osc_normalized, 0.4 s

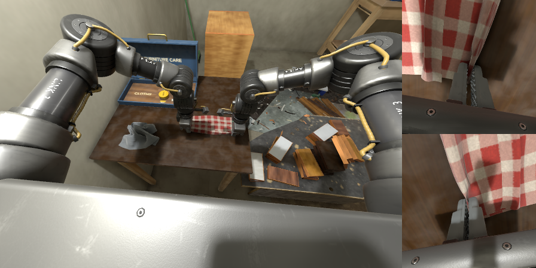R 491 -127 15, 2 0 -100, 100 0 2, 3. L 496 102 15, 1 0 -100, -100 1 -1, 8. Head 5 58. Camera 118 6 586, 53 5 -85, 9 -100 0

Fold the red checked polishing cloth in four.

[0.080, -0.003, 0.197, -0.001, 0.009, 0.000, 0.91, 0.063, 0.002, 0.198, 0.000, 0.000, 0.000, 0.91, 0.000, 0.000]
